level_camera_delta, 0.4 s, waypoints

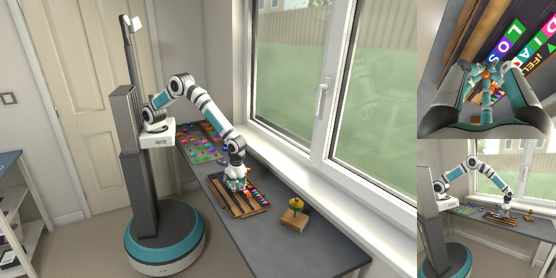R 93 718 957, -3 99 10, 100 3 4, 16, tips 0 -17 146, 15 -5 146, 10 13 146, -10 13 147, -16 -5 146. Base. Camera 776, -2 42 91, 100 6 0

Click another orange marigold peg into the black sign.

R502516502499500500485t500519488i473509480m484476480r517476479l526509481 B500500500
